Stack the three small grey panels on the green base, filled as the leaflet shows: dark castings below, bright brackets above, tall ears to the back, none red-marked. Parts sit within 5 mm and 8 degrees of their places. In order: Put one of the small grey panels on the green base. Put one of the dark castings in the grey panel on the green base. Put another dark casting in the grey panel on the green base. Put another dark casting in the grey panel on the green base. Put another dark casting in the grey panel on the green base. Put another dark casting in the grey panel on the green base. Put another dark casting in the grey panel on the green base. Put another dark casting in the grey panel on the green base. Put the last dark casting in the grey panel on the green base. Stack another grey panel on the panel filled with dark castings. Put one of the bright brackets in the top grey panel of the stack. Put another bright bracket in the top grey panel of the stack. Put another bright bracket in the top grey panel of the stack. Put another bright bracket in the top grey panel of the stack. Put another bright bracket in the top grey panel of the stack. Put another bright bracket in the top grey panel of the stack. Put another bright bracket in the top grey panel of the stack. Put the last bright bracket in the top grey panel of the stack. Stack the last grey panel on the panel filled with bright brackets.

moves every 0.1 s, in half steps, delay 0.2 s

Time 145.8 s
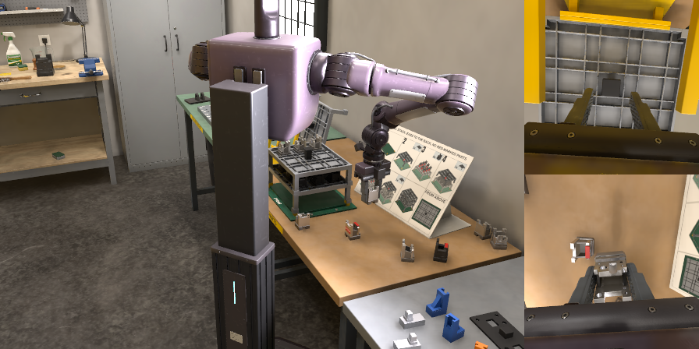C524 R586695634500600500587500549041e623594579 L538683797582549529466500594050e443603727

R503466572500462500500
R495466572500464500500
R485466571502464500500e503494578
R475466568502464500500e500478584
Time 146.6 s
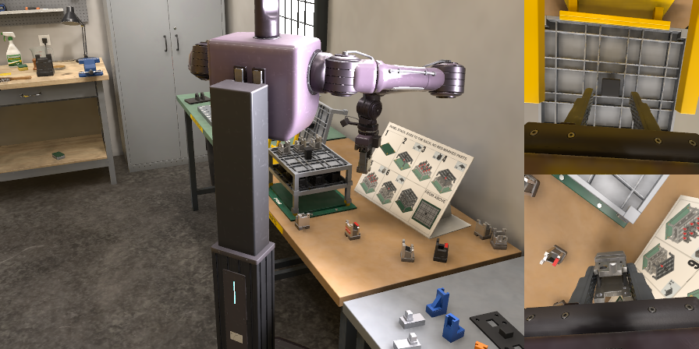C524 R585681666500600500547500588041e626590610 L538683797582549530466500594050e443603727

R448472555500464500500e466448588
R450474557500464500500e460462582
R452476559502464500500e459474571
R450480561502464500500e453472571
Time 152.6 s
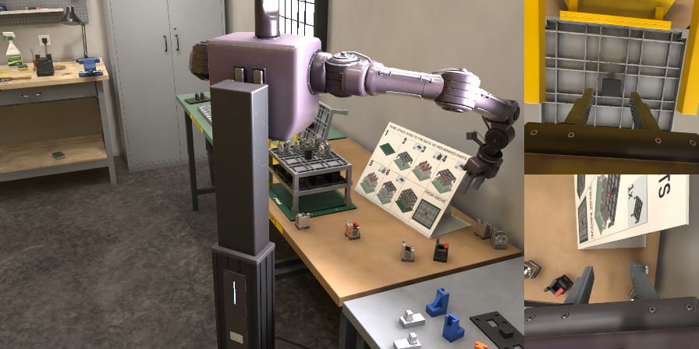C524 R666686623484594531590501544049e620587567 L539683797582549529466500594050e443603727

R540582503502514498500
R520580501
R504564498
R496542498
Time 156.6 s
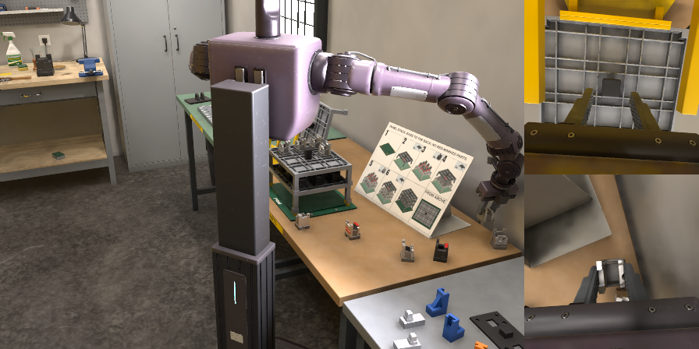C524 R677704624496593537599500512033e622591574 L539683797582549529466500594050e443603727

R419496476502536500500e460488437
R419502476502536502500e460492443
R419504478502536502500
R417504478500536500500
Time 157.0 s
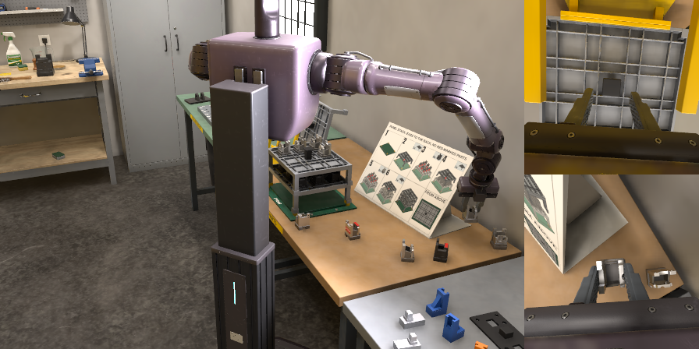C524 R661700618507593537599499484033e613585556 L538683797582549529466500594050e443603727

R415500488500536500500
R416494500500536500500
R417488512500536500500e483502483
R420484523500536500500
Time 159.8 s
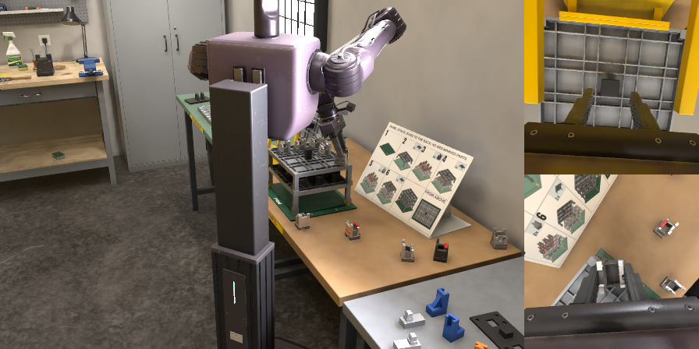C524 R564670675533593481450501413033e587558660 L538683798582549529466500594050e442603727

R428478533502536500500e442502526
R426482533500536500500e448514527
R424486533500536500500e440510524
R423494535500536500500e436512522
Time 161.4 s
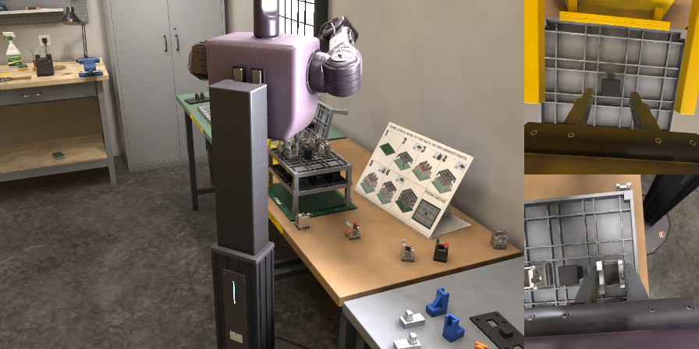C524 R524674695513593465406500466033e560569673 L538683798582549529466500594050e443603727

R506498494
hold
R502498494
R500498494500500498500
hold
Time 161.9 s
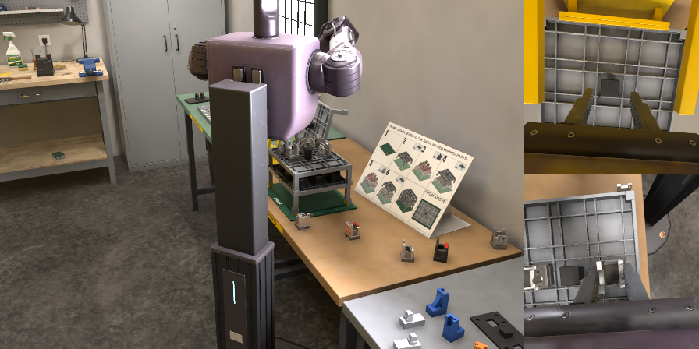C524 R525674694513593465406500466033e561569672 L538683798582549529466500594050e443603727

R500498496
R502510496
R502522494
R500520494
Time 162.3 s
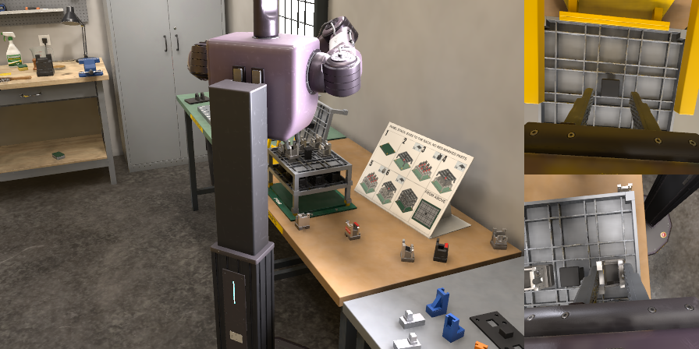C524 R525674694513593465406501466033e560569673 L538683798582549529466500594050e443603727

R500514496500500500515
R500508496
hold
R500500496
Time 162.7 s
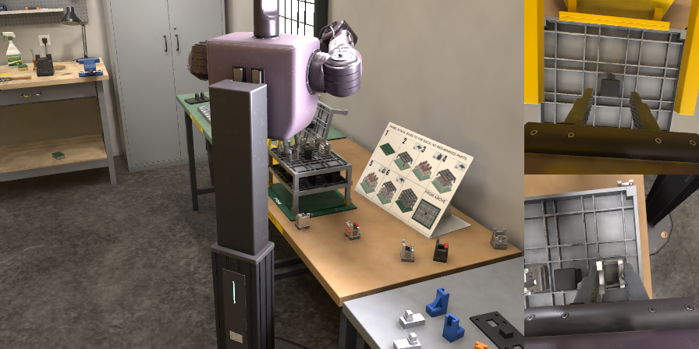C524 R525679694513593465406501466033e560572673 L538683798582549529466500594050e443603727

hold
hold
R502496496
R502480496
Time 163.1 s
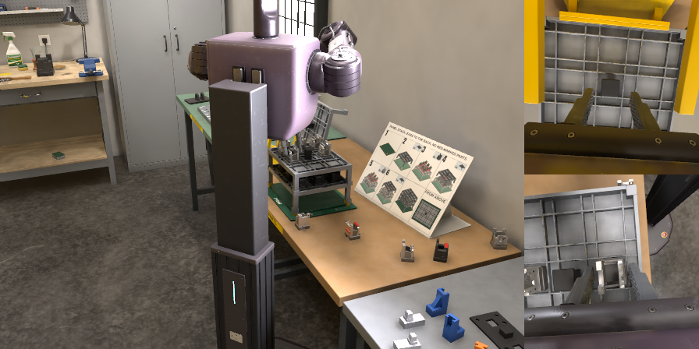C524 R525679694513593465406501466048e560572673 L538683798582549529466500594050e443603727

R500458496
R501436492
R505424484e515448485
R517442453e539456481
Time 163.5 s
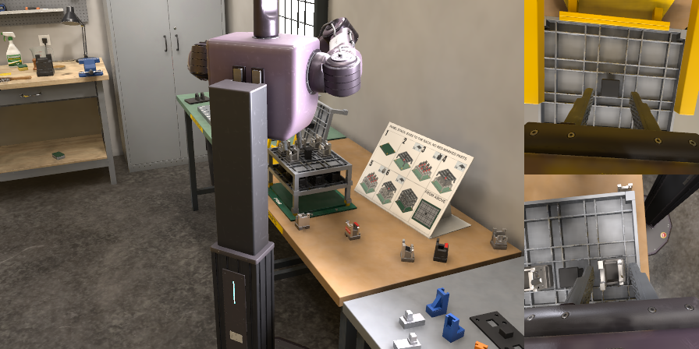C524 R525673694514593465406501466048e561570673 L538683798582549529466500594050e443603727

R529474422500500500509e558468478
R536508410e561490480
R536532412e557510486
R534548416e545528493
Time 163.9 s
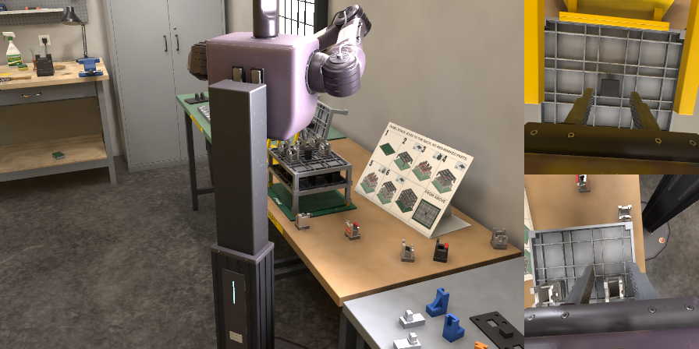C524 R529664682514593465406501466048e570560668 L538683798582549529466500594050e443603727

R529556422e536534496
R521564425e528540500
R513568429502500500500e520546503
R504574436512500505500e518548501
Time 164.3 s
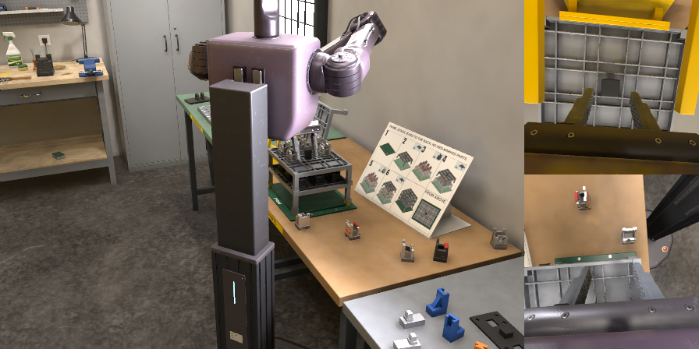C524 R536677663513593465406501466057e582567666 L538683798582549529466500594050e443603727

R496580442522502507500e520556499
R487584449527502510500e533588492
R479584454531500512500e543612481
R479578460531500512500e542614469
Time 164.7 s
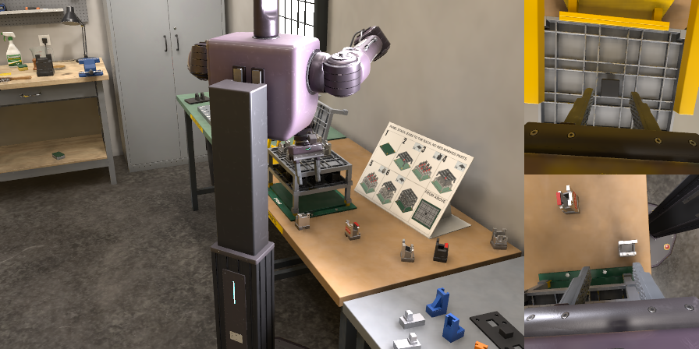C524 R536692652510596475406501467057e585576666 L538683798582549529466500594050e443603727

R482568467527502510500e537600462
R488550475522502507500e531580458
R491530483514500505500e525556464
R497514492508500503500e516528477
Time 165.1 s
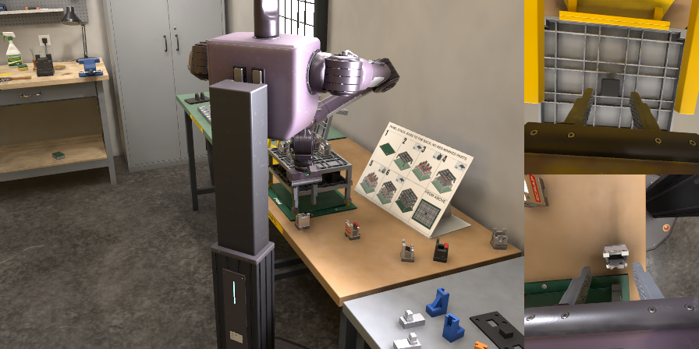C524 R532709644502600495405500468057e593600661 L538683798582549529466500594050e443603727

hold
hold
hold
hold
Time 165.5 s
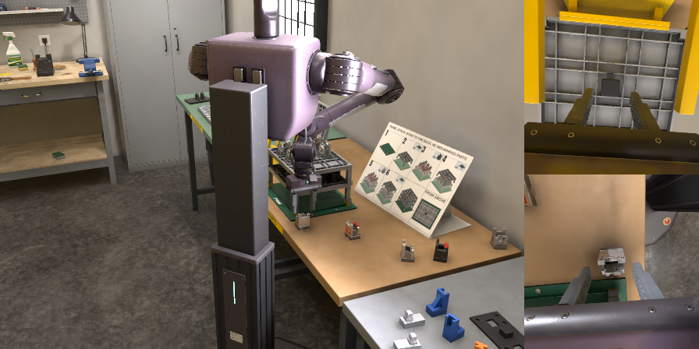C524 R531711643500600500405500468057e596608656 L538683798582549529466500594050e443603727

hold
R500518498e505518486
R498540498e510542473
R500550496e510550465
R500550496e508546464
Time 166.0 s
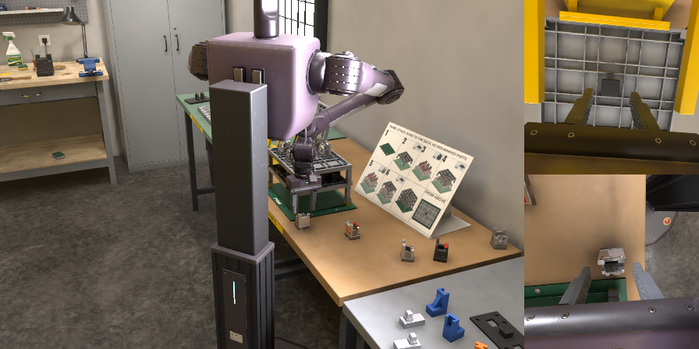C524 R531714643500600500405500468057e597612653 L538683798582549529466500594050e443603727

R500540496e506536470
R500528498e503524478
R500514498
R500504498
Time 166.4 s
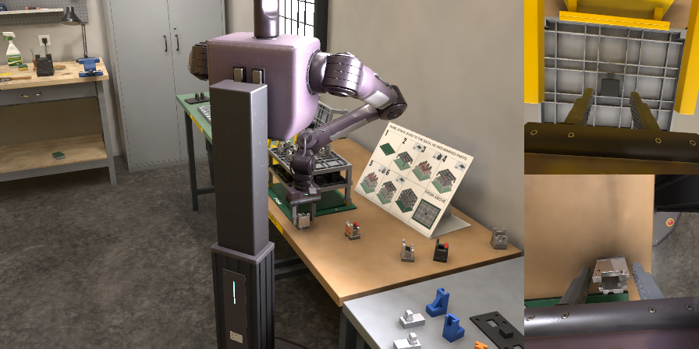C524 R531723643500600500405500468057e598620648 L538683798582549529466500594050e443603727

hold
R500500498500500500466
hold
R500498498
hold
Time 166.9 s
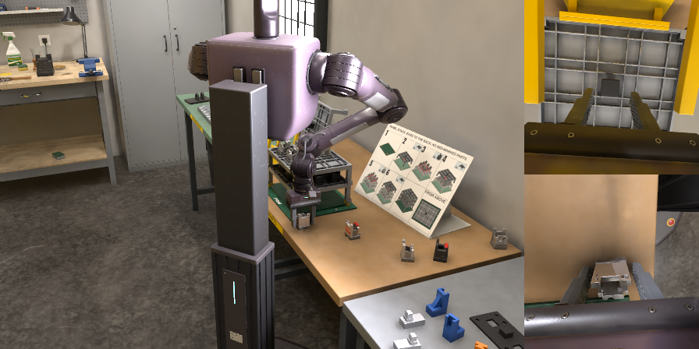C524 R531725643500600500405500468057e598621646 L538683798582549529466500594050e443603727

hold
hold
R500496496
R500480496500496500500
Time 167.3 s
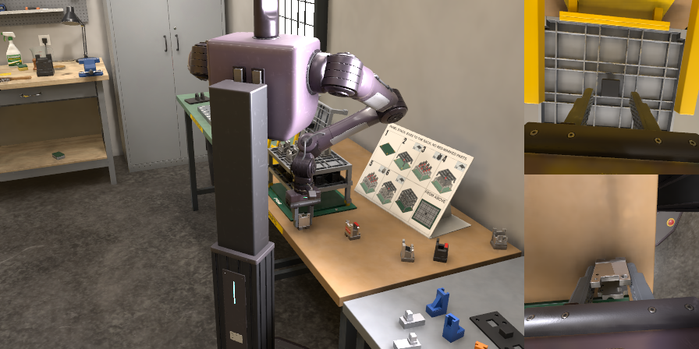C524 R531725643500600500405500468041e598621646 L538683798582549529466500594050e443603727

R502462498500492500500
R516452501500482500500
R530448504500472500500
R547458509500466500500
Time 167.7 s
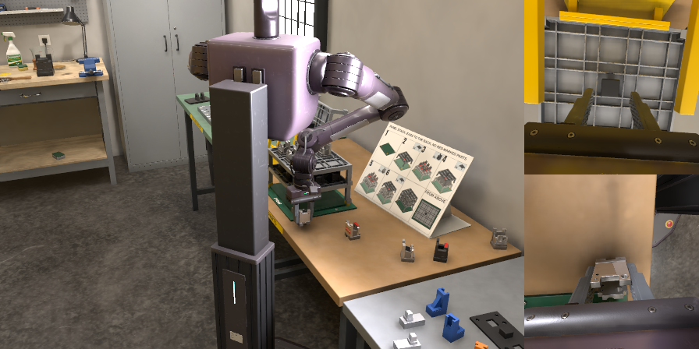C524 R532719643500600500408500461041e600617647 L538683798582549529466500594050e443603727

R561470514500462500500e548448473
R567472517500462500500e553454457
R563468516502464500500
R555458520502464500500
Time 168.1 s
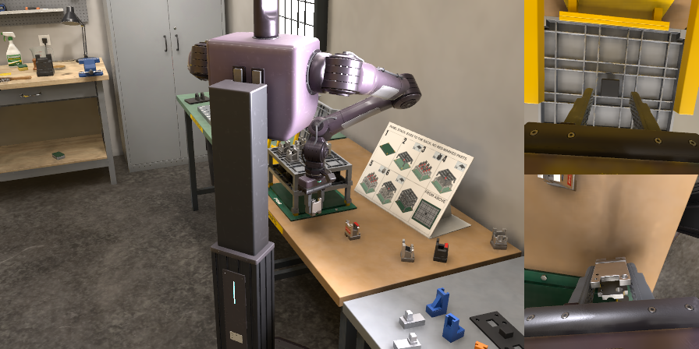C524 R542712646500600499420500440041e607609644 L538683798582549529466500594050e443603727

R547450523500462500500
R538444525500462500500
R534440524500462500500
R530436524500464498500e511438489
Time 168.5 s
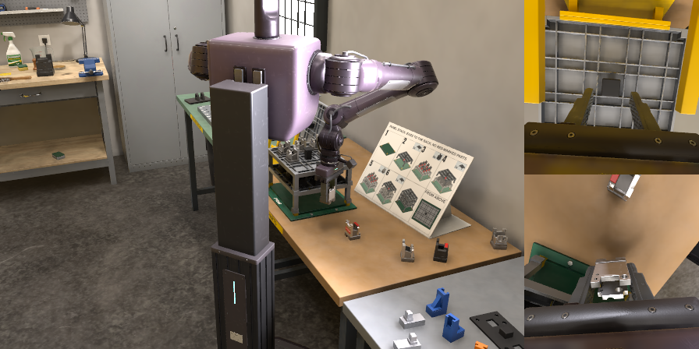C524 R555701652500600500443500418041e617594635 L538683797582549529466500594050e443603727

R526436524500464498500e505438490
R524436528500462500500
R522438532500464500500
R518442537500464500500
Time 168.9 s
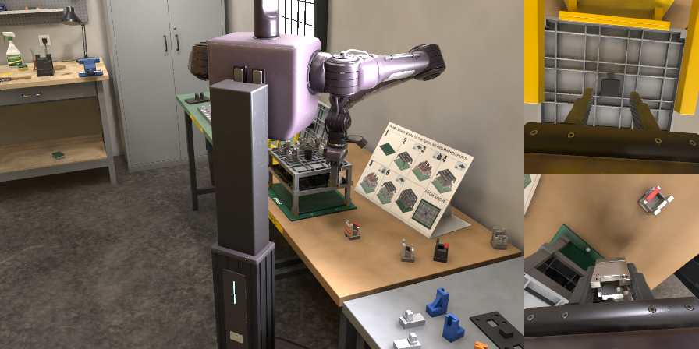C524 R560689657500600500465500406041e619584633 L538683798582549529466500594050e443603727

R515446545500462500500
R510454555500462500500
R504466562502464500500
R498482566502464500500
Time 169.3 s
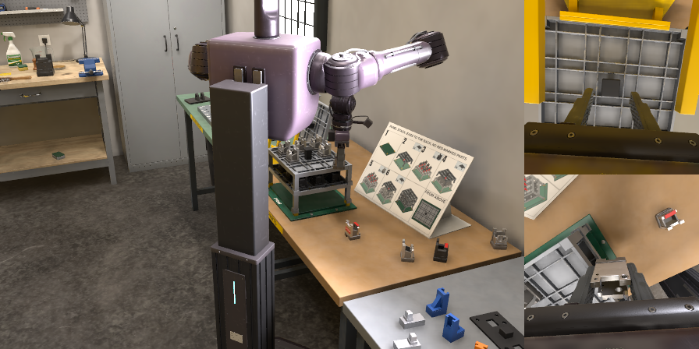C524 R565676668500600500497500400041e619573632 L538683797582549529466500594050e443603727

R493494570502464500500e469490548
R490508563500466500500e466496552
R490518553500470498500e471506546
R494524532502480500500e480514531
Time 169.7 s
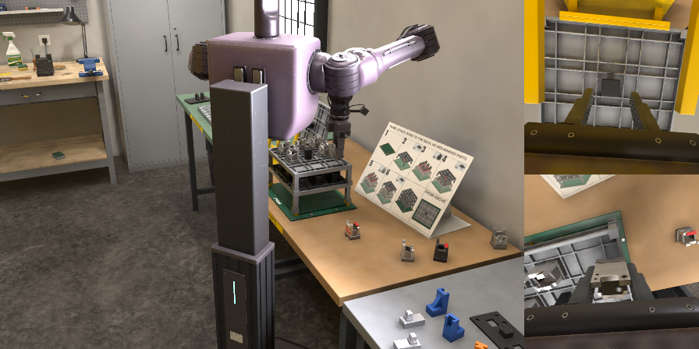C524 R563675683500600500524500403041e613570641 L538683798582549529466500594050e443603727

R499524514502490500500e489512517
R502514500
R500502496
hold
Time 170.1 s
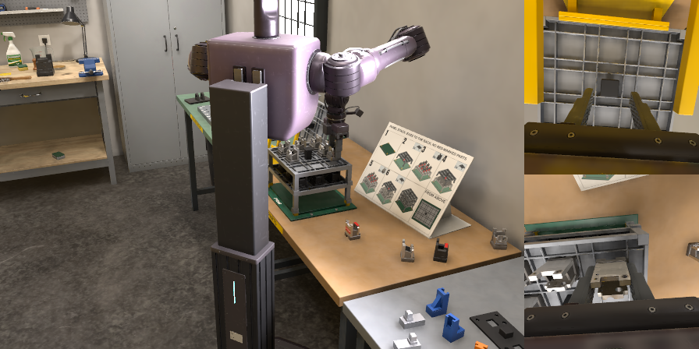C524 R563680688501600500534500406041e610572646 L538683798582549529466500594050e442603727

hold
hold
hold
R502510498
R502522498
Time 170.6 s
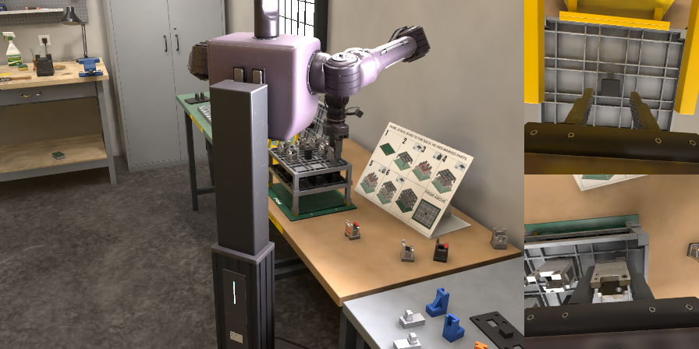C524 R562680688501600500534500406041e610572646 L538683798582549529466500594050e442603727

R502522496
R500516498502500500515
R500508498
hold
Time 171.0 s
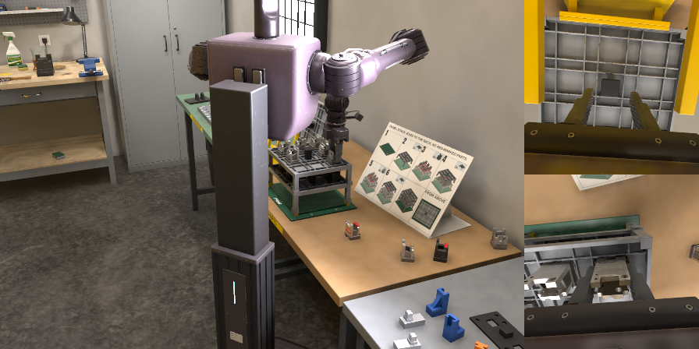C524 R563684688501600500534500406041e610575647 L538683798582549529466500594050e442603727

hold
hold
hold
R500494496
